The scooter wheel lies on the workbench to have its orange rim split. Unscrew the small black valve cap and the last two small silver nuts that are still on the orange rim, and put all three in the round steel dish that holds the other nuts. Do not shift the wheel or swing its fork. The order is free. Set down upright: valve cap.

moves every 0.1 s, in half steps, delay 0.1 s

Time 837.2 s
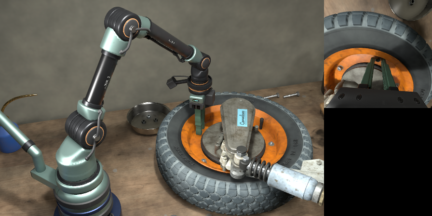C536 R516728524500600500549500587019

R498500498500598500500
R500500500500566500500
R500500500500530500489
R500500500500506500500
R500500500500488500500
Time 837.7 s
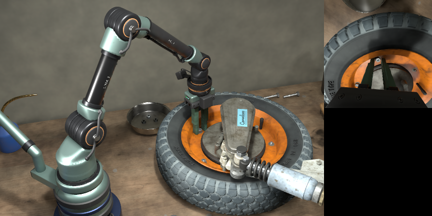C536 R516728524500600500585500553019

R500500500500452500500
R500500502500416500500
R500500502500398500500
R500500502500402500495
R500500500500434500500
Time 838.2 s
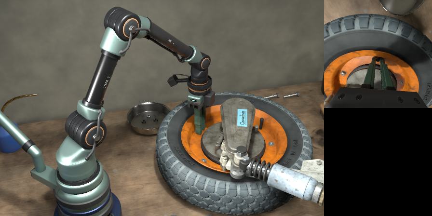C536 R516728524500600500532500595012

R500500500500470500510
R498500500500494502507
R500500500500512502500
R500500500500548500500
R500500498500584500500
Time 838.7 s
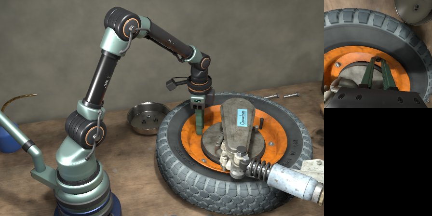C536 R516728524500600500533500594019

R498500498500604500500
R498500498500604500500
R500500500500568500500
R500500500500526500500
R500500500
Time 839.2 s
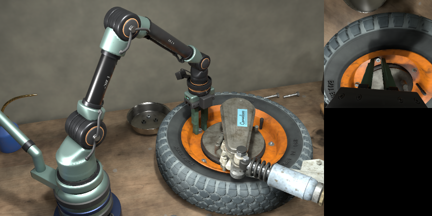C536 R516728524500600500585500552019

hold
R500500500500498500489
R500500500500496500500
R500500500500486500500
R502500500500452500500
R502500500500416500500
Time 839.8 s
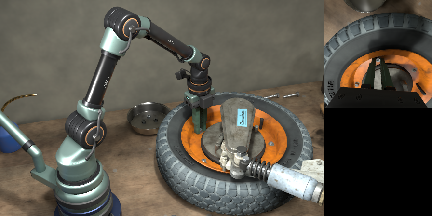C536 R516728524500600500580500559013

R502500502500400500500
R500500502500402500495
R500500500500434500500
R500500500500470500510
R500500500500496502507
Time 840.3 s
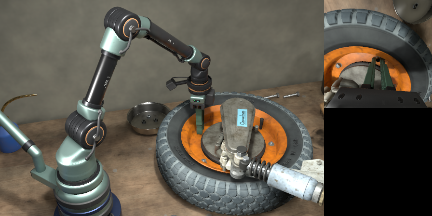C536 R516728524501600500520499598012

R500500500500512502500
R500500500500548500500
R498500498500584500500
R498500498500600500500
R500500498500598500500
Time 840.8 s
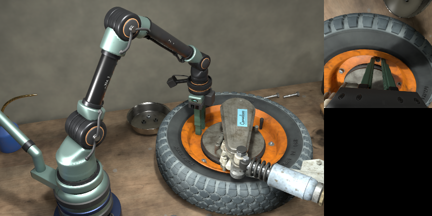C536 R516728524500600500549500587019

R500500500500566500500
R500498500500530500489
R500500500500506500500
R500500500500488500500
R500500500500452500500
